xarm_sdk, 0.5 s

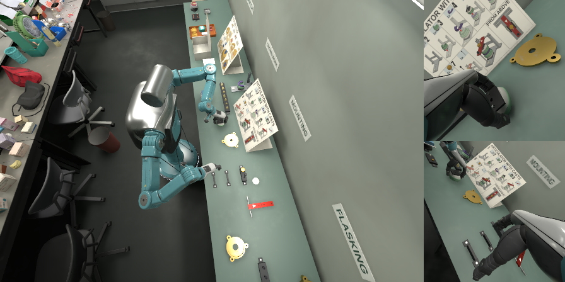R 418 -362 169, 0 0 -100, 82 57 0, 96, tips 15 -12 123, 21 106 124, 4 106 125. L 464 74 28, 0 0 -100, -98 -18 0, 56, tips 15 -8 124, 21 -80 125, 4 -78 126. Base. Camera 484 -647 1168, -6 44 -90, 100 6 -3
right.set_servo_cartesian([417.5, -362.1, 168.7, 180.0, -0.1, 124.4])
right.set_gripper_position(850)
right.move_thumb(15.1, -12.0, 123.1)
right.move_index(21.2, 105.7, 124.2)
right.move_middle(4.1, 106.3, 125.3)
left.set_servo_cartesian([464.2, 74.2, 28.3, 179.8, 0.3, -79.8])
left.set_gripper_position(495)
left.move_thumb(15.4, -8.0, 124.2)
left.move_index(21.2, -80.0, 125.4)
left.move_middle(3.8, -77.9, 125.6)
base.move(0.0, 0.0, 0.0)

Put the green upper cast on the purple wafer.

right.move_thumb(15.0, -12.0, 123.1)
right.move_index(21.2, 105.6, 124.3)
left.set_servo_cartesian([464.0, 74.2, 29.2, 179.8, 0.3, -79.7])
left.set_gripper_position(328)
left.move_thumb(16.0, -36.0, 120.4)
left.move_index(20.9, -61.5, 122.4)
left.move_middle(4.0, -68.9, 123.4)
